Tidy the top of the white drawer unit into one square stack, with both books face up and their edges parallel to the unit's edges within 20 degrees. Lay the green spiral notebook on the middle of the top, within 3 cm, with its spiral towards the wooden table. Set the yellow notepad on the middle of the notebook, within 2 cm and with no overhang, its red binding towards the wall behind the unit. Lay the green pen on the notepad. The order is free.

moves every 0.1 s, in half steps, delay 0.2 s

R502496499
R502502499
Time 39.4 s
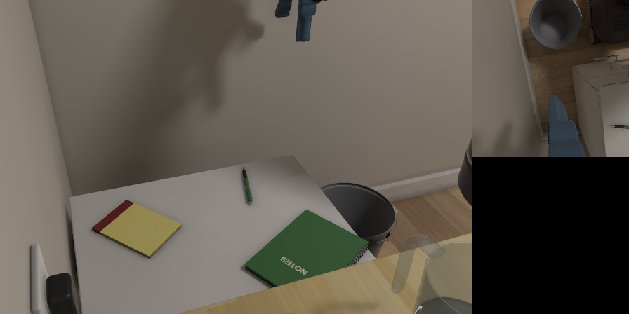C535 R546612546500600500533500406116e580493518

R502516499e500520500
R503532500e498536501
R503540500
R502532499
Re510524502
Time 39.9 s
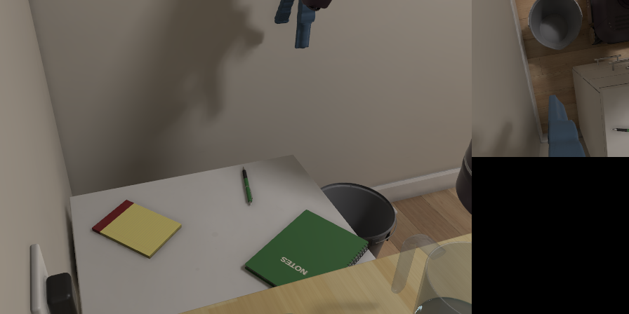C535 R546616546500600500533500406116e579497518

Re514514498
Re514512498
Re514514498
Re514514498
Re514514498
Re514514498
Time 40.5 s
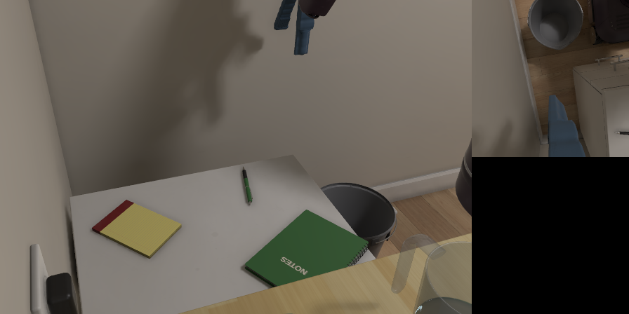C535 R545621546500600500533500406116e578500519

Re514514498
Re514514498
Re514514498
Re514514498
Re514514498
Re514514498
Re514514498
Re514514498
Re514514498
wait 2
R498500488501504502500
R494506474500510503500
R486514449500518506500
R479520432499526508500
R474524417499530508500
R473528410499532508500
R472530405498534510500
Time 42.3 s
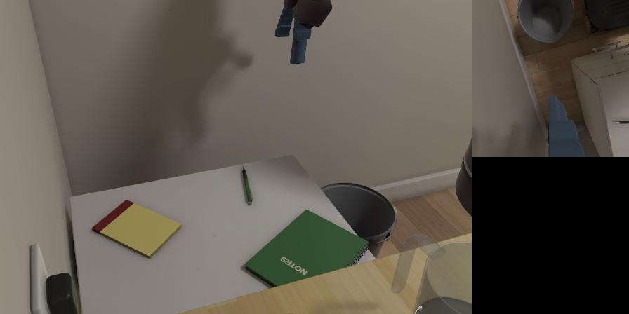C535 R542624536496600500520501402116e576500513

R473532403496534511500
R468530404498530510500
R470530402499524508500
R468528404499510508500
R468530404500496506500
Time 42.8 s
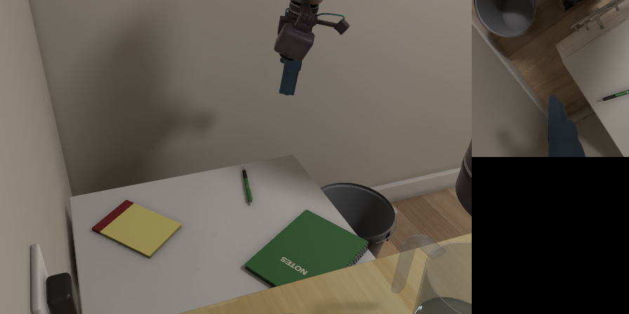C535 R533634510490599503489502401116e567504494

R471532401500490503500
R470532400500488503500
R470532400500488503500
R471532401500490503500
R471530404500490503500
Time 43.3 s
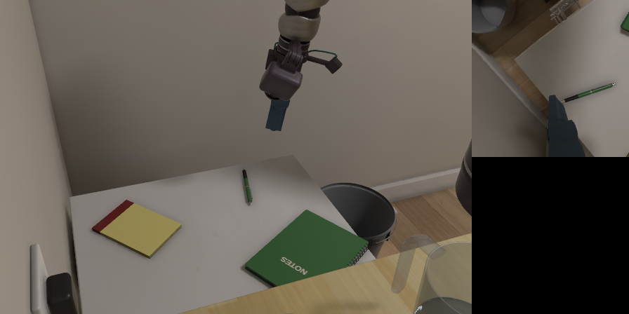C535 R525642486487599504488503401116e557511472

R471530404501488502500
R472532408500488503500
R474532423500490503500
R479538444500492503500
R485546460
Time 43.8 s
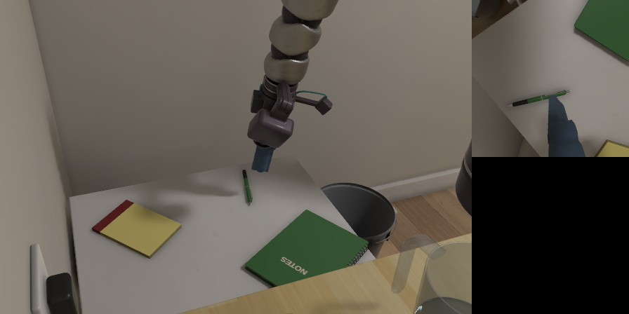C535 R516653457486599505499505400116e550521448

R489542478497496503500
R491528492497496503500
R499514498
hold
hold
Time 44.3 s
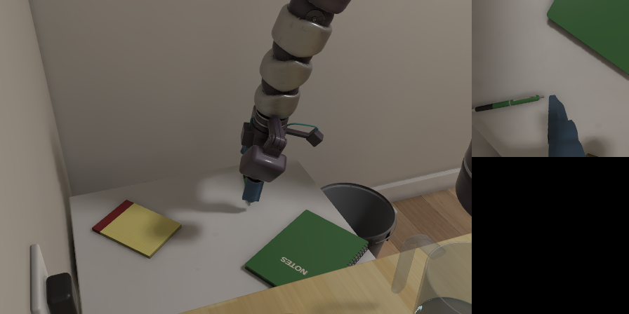C535 R512664448485599505503506400116e547532441

hold
hold
R500496500
R500494500
hold
R502494499
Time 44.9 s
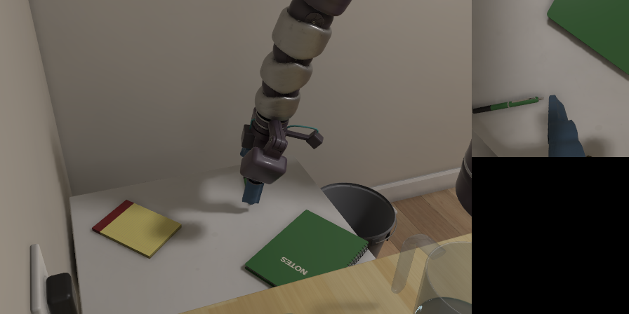C535 R512665448484599504504505400116e547532442

hold
hold
hold
R501502502
R498510504
R495516507500502500500
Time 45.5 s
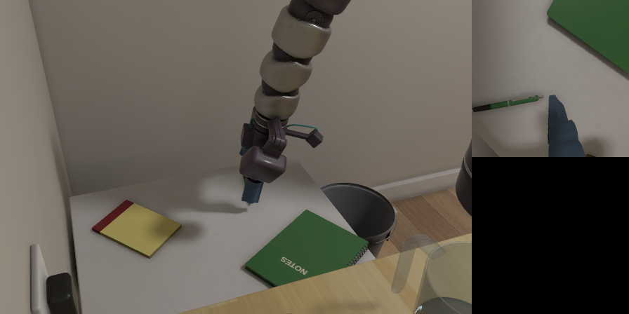C535 R512664448484599504504505400116e547532442

R495518507500504500500
R497512505
R495506504
R496502508
R500500513
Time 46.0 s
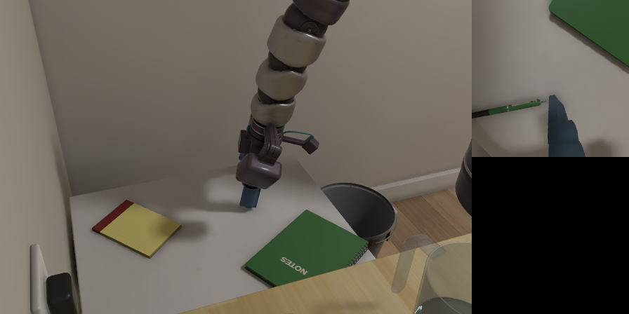C535 R511669450485599505502505400116e546536443

R504498517
R505496522
R506496529
R508496535
R509496539
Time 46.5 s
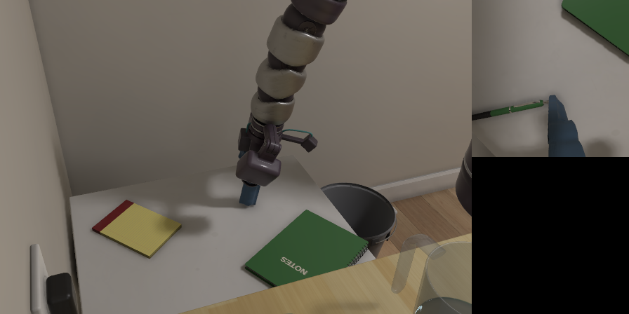C535 R511670454485599505502505400116e545537447

R509496539
R510496536
R509496532
R507496523
R504496517
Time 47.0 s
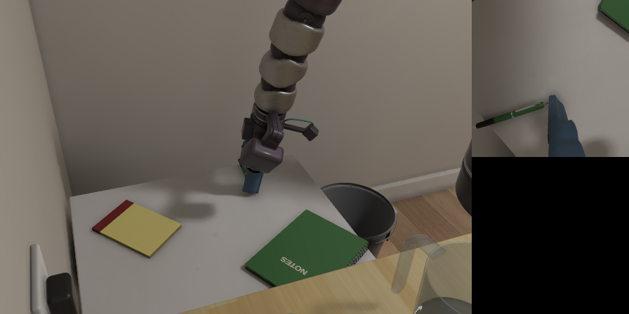C535 R513670464484599504502505400116e545537457

R504496515
R503496510
R501484502
R498472491501500502500
R482462479501504510500
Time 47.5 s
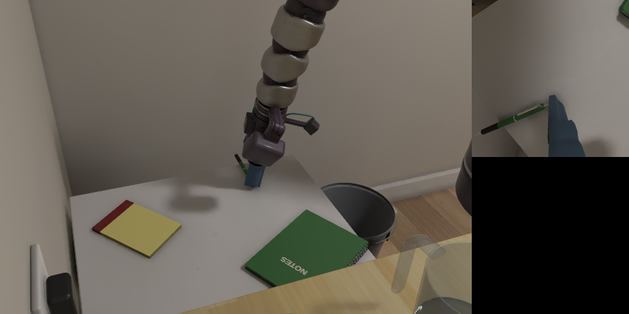C535 R514670469485599505502505400116e546536461

R462458467500506518500
R444460456499508524500
R432466447500512531500
R431474446500514534500
R429482447500514534500e504520431
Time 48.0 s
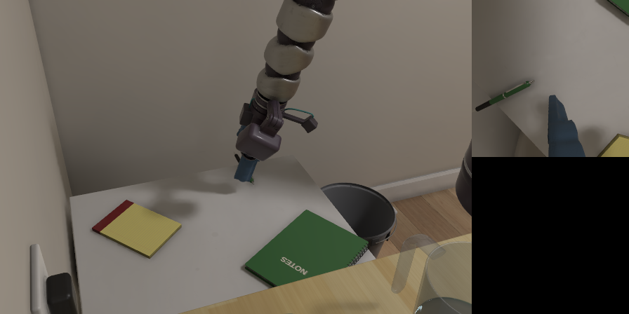C535 R505661462473596506497505400116e548530454

R421488444500516534500e501534426
R418492441502516533500e501546421
R413490440502516530500
R405490452503518529500
R406494441499516527500
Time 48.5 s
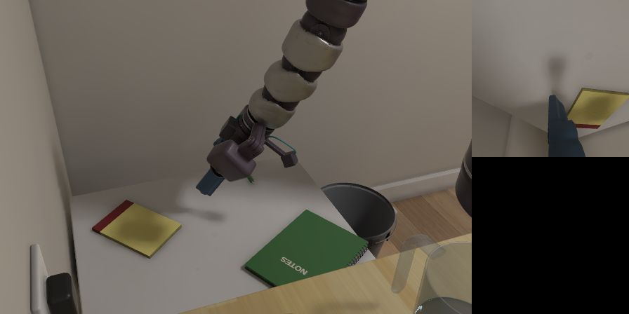C535 R486657444448585510482501402116e548536433

R419500432499516524500
R424502438498516523500
R432510442497514518500
R440516451496512514500
R450520459496508508500
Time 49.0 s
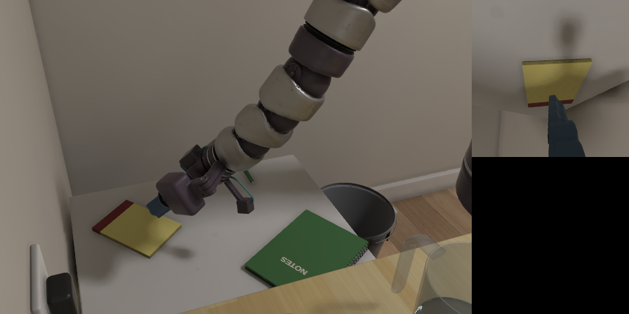C535 R462657429434573520466496406116e544549417

R460516471497504505500
R472512479498502504500
R481504490
hold
R499498498
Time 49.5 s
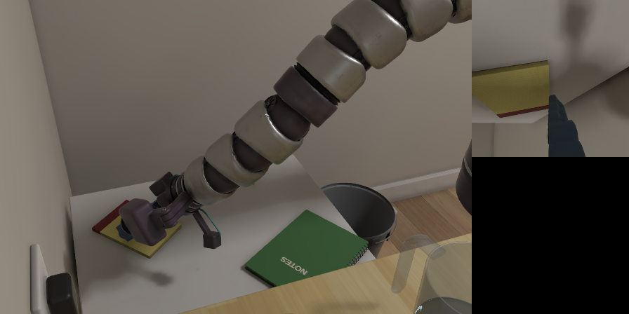C535 R449662418432570523459491409116e543563408

hold
R500496500
R493500504
R488504505498502501500
R484508506
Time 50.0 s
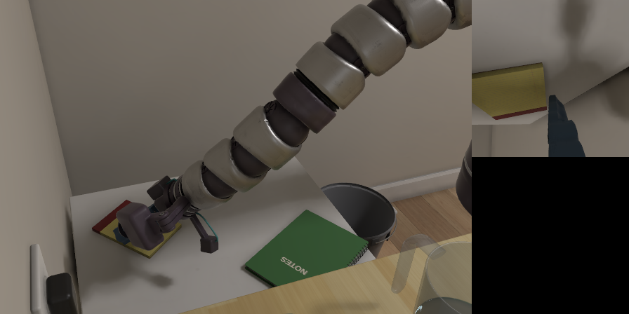C535 R448663418432569523460490409116e543565408

R483510504
R488514505501500502500
R496514501
R502510499
R500502500498500501500
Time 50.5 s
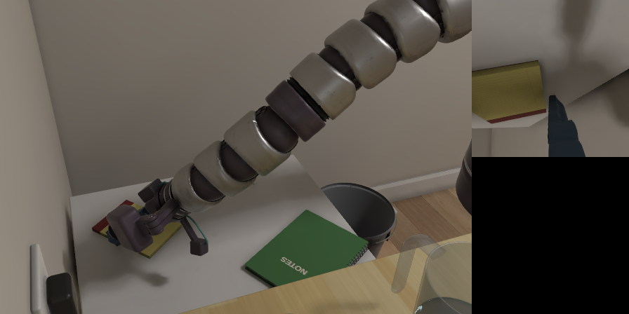C535 R444665419432569524458490410116e541572410

hold
hold
R500496500500500500494
hold
hold
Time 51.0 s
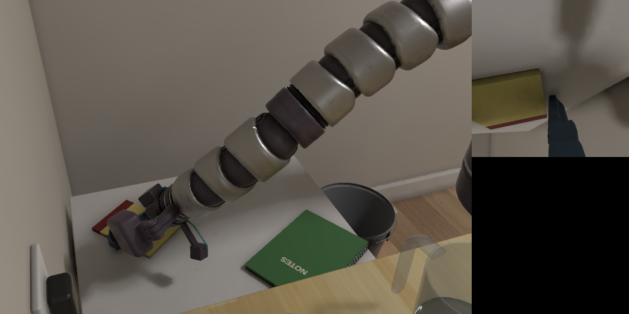C535 R444668419432569524459490410116e542574410

hold
R501498502501500502480
hold
hold
hold
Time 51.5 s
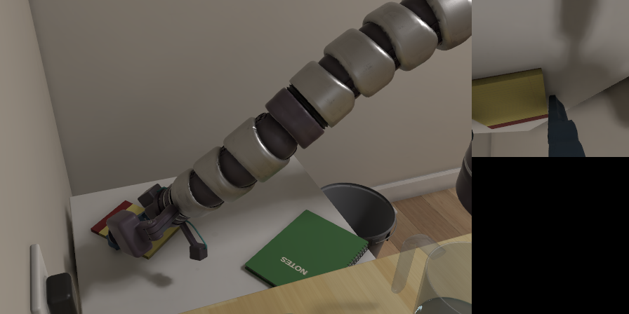C535 R444668419432569524459490410107e542574410

R503496500
R503484500
R506470500
R517456499
R530452495
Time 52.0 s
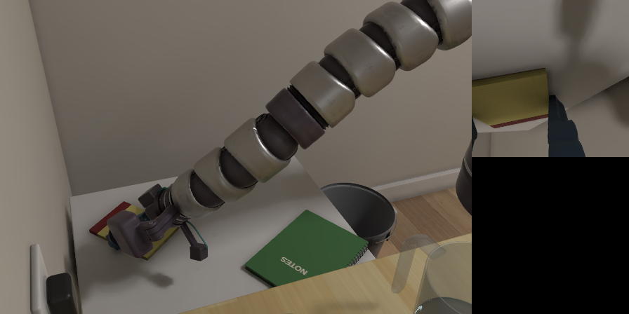C535 R444667419431569524459490409103e542573410

R533458496
R527468501
R518484503
hold
hold
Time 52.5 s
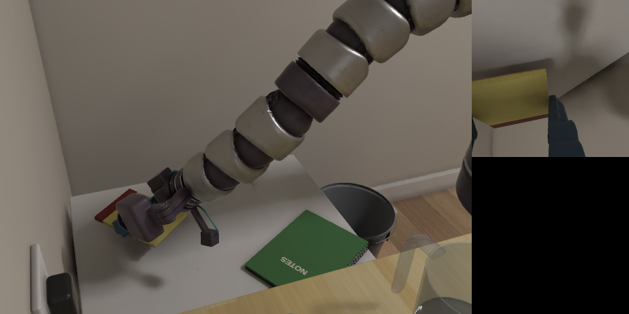C535 R449657418431569523459490409103e543559407

hold
hold
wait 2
R504496502
hold
hold
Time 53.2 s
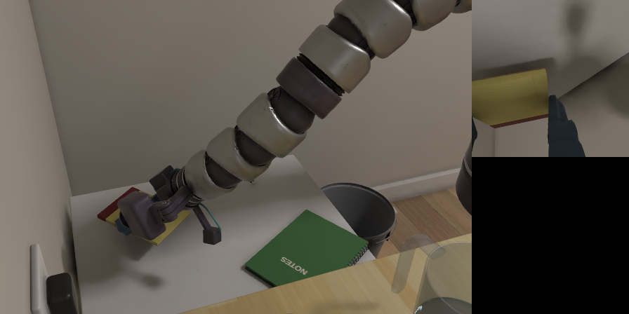C535 R450657418432569524459490410103e543558407

hold
R514492501500496500500
R527490498498490501500
R547490497500486500500
R561490495502484499500
R566488497500480497500
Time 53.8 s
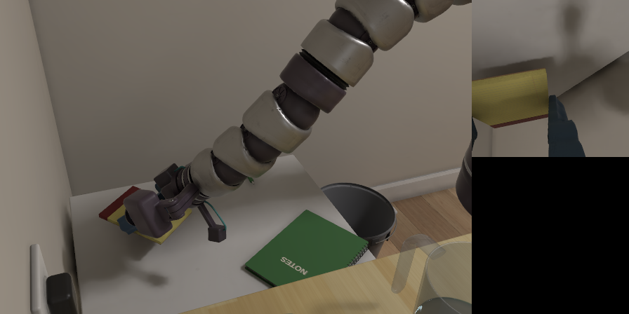C535 R452656418430568521462489408103e544555409

R560492494499472496500e517464523
R559492492500468497500
R575494486500464497500
R578490487499464498500
R579496488499464496500
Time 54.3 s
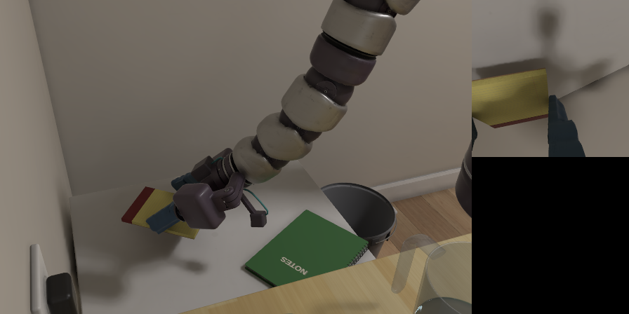C535 R466654416427568508480490402103e550546415

R580498490500464497500
R579494491500464497500
R578492487499464498500
R582496488499464498500
R579496488499464498500
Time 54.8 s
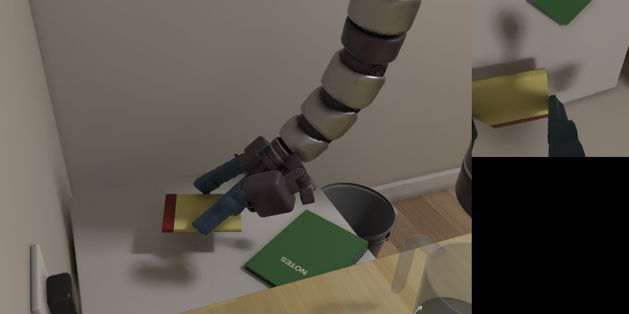C535 R489653413429568481517491402103e557542421

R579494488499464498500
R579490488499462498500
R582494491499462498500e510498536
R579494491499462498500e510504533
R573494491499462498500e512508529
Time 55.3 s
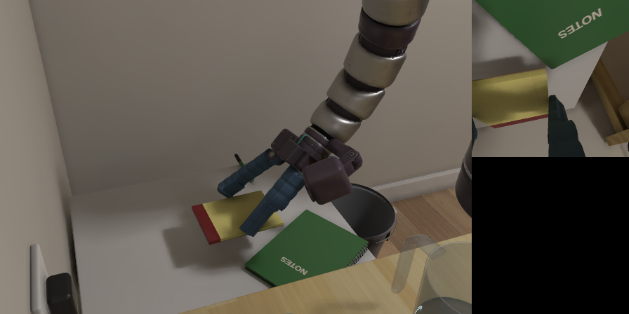C535 R510651410440569459548491413103e562541428

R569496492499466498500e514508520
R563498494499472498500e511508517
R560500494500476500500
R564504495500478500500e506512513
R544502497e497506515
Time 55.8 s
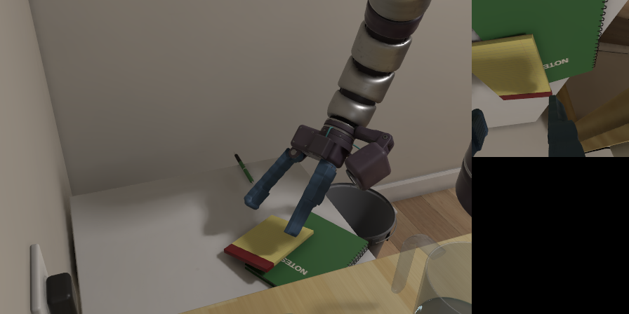C535 R528651408456569443573490432090e566542433

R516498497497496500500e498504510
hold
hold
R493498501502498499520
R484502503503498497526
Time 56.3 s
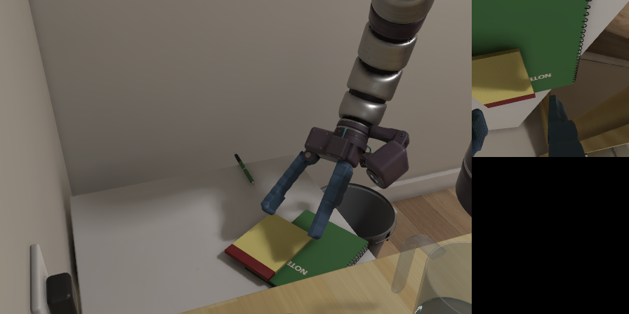C535 R537652407462569438579490440090e567543435

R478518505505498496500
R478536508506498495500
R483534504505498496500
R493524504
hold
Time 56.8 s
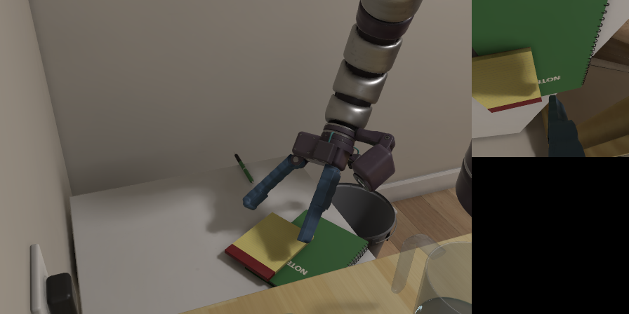C535 R533655408465571439580489441116e564544439

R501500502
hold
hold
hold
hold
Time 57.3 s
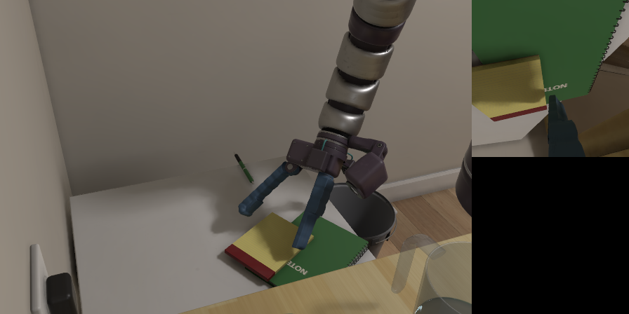C535 R531660409466573440580489441116e563546441

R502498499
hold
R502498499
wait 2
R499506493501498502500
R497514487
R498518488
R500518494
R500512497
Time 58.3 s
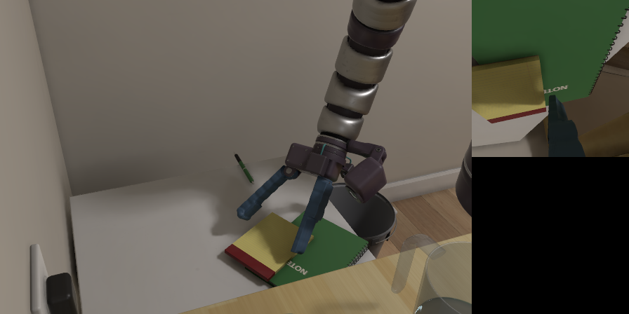C535 R530662407466573440581490442116e562548440

R500504500
hold
hold
R502496499500500500494
hold
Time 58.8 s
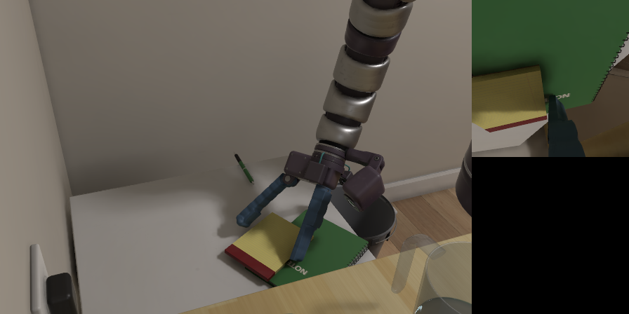C535 R530666407466573440581490442116e562551442

hold
R500498500
R500498500501500502480
hold
hold
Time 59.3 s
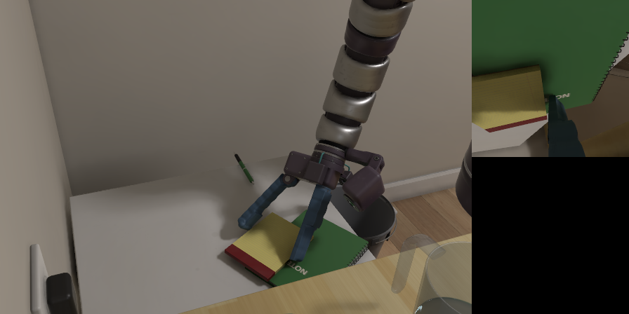C535 R530666407466573440581490442107e562551442

hold
R502496499
R502484499
R504470499
R517460499
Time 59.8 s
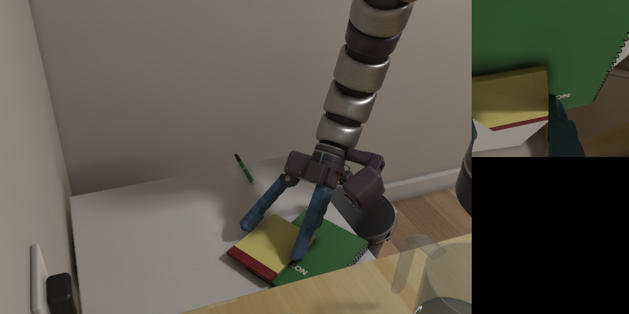C535 R530665407466573441581490442103e562551441

R530456498
R529462497
R524474498
R516486500
hold
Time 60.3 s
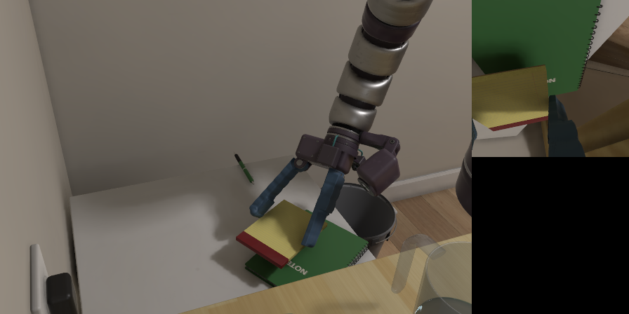C535 R535655406465573441580491441103e566543433

hold
hold
R512502498
R525508495
R539518491502498499500
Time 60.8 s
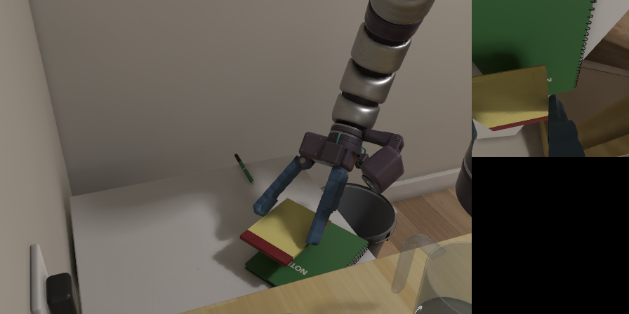C535 R536655406466573441581490442103e567543432

R552528490500496497500
R548526491
R535520492499496498500
R519520494e493518511
R509520498e484514521
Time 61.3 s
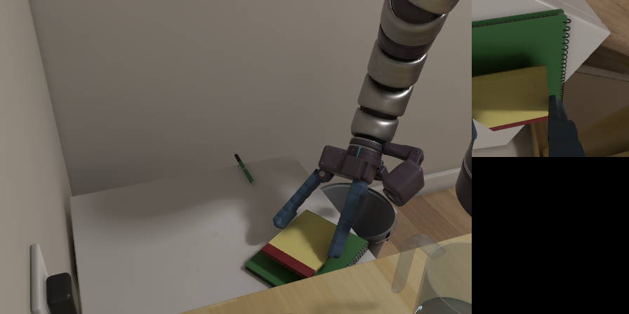C535 R547661403467573440582490443103e570550428

R504516499e486508517
R503510500e489506515
Re494500508
hold
hold
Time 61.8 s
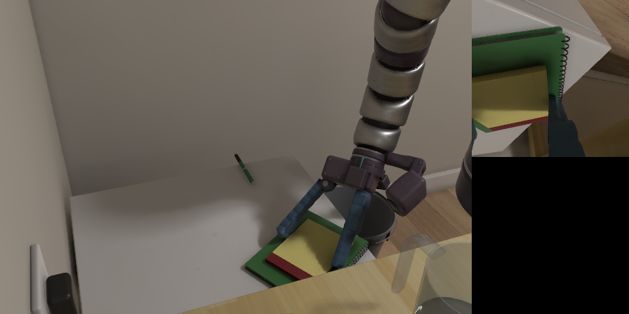C535 R549666403467573440582491444103e568554431

R503502497499500498510
R503502497499500498509
R505502496
R506502495
R508504494498496494500
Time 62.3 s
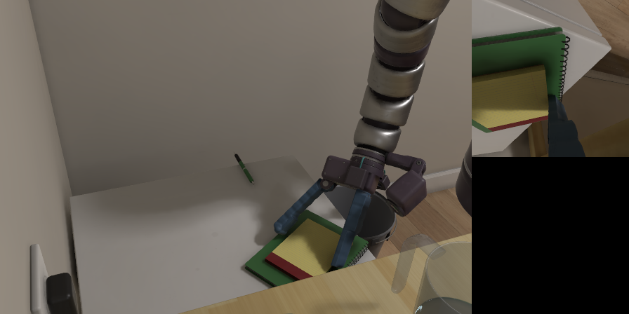C535 R549666403467573440582490444112e568554431

R506506495495492491500
R506508500
R503510500
R500510500496500495500
R494508500496502495500
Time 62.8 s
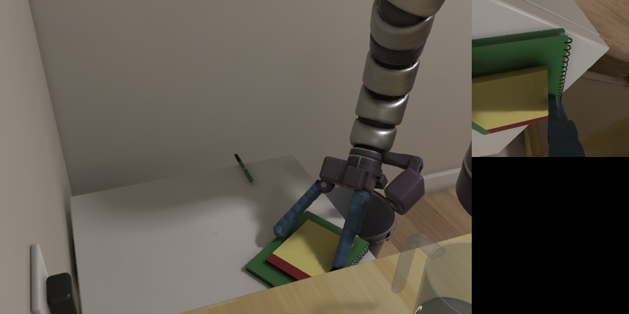C535 R549666402471573438584488446112e567554433

R481508503498506494500
R471510506498510494500
R462508508496512495500
R454508510496514495500
R451508510496516495500
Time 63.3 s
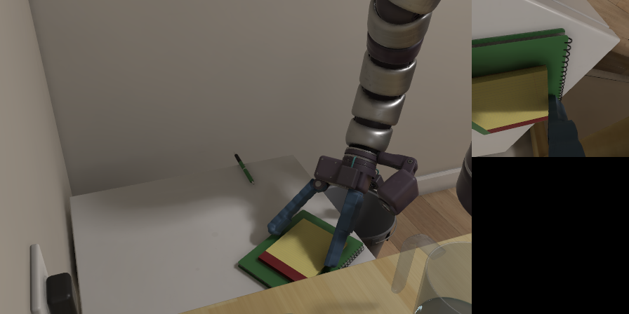C535 R544666403468573439581488442112e566553434

R452510512496518495500
R453510513496518495500
R453510513496516495500
R453510513496516495500
R452510514496516495500
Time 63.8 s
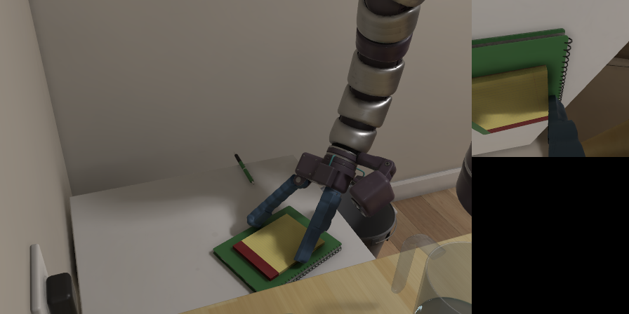C535 R531666406459572444572488432112e562552437

R451510513496516495500
R452510512495516497500
R453510513495518497500
R455510515495518497500
R455510512495516497500
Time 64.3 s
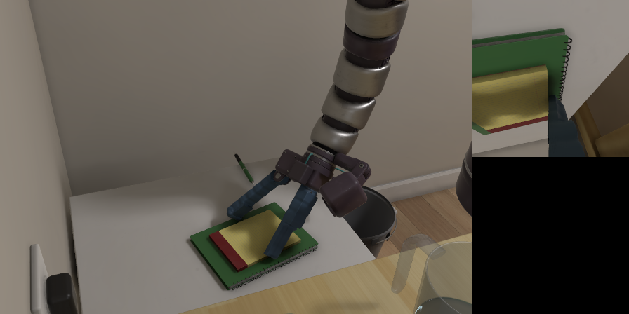C535 R518666410452573451562488422112e558551440

R453510513495516497500
R453510513496516498500
R456510513496516498500
R462510511496514498500
R469510510496512498500
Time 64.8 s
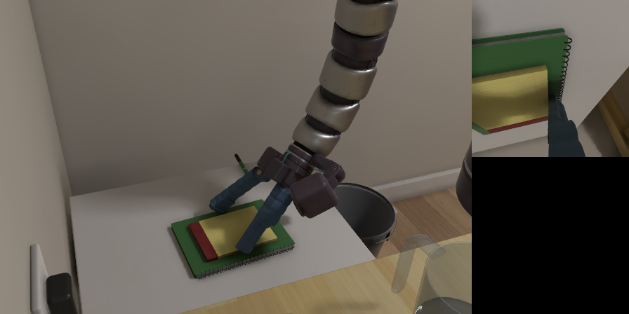C535 R505665413446573458550488414112e555550441

R478510508
R487508503496504498500
R496496501
R501484502494504500500
R500472516494508500500
